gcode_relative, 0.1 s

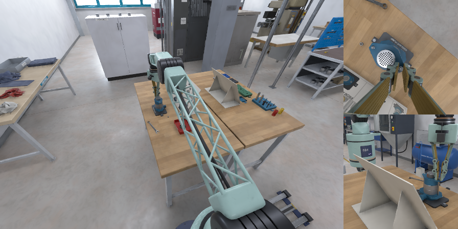R 1130 -47 151, 0 0 -100, 87 50 0, 12. Camera 59 182 858, 70 -25 -66, -34 -94 0

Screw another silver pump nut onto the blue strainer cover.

G91 G1 X0.1 Y-0.3 Z-0.1 A0.0 B-0.1 C-8.5 S8.5
